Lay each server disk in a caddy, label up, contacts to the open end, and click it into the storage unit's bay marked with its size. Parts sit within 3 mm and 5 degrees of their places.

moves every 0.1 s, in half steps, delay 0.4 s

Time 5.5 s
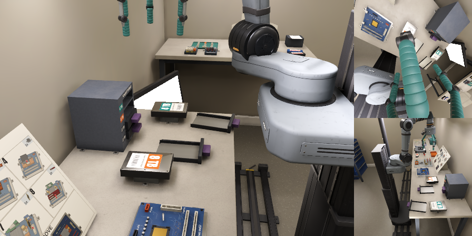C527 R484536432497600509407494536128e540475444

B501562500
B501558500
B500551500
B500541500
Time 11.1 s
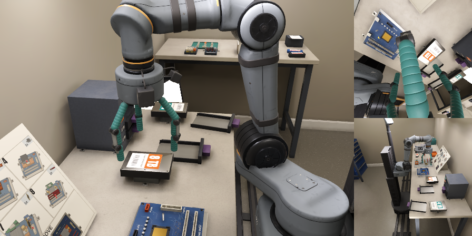C527 R481600407501600506403500523128e539526403

R511560573498494501500
R510566562498496501500
R510566554498496501500
R507554541
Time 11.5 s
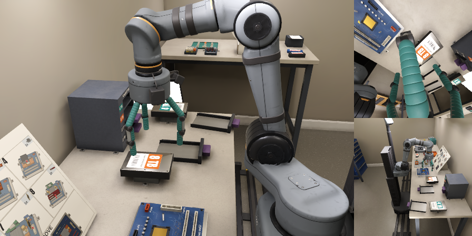C527 R484610425502600502401501515128e539527409

R504538528501498502500
R501518513
hold
hold
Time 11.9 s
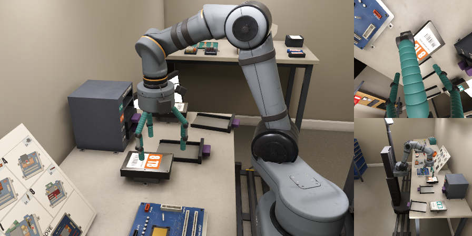C527 R486623436501600500401501512128e537530416

hold
R497514497
R495532497
R493542496498500501500
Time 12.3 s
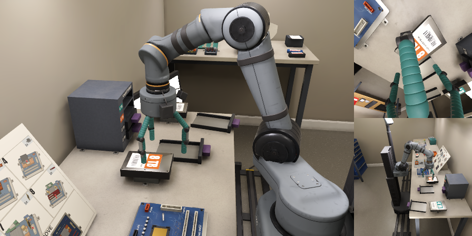C527 R486626438500600500401500512128e537530417

R494540499
R498532500
R500524498500500500479
hold
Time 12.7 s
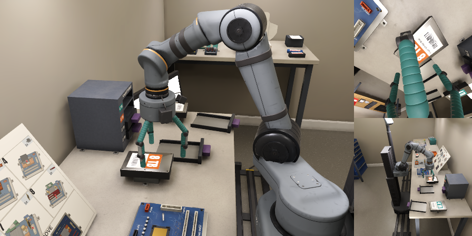C527 R485631437500600500401500512128e534531417

hold
R500498500
hold
hold
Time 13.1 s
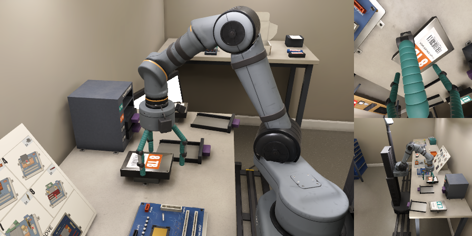C527 R485636437500600499401500512121e532532418

hold
hold
hold
hold
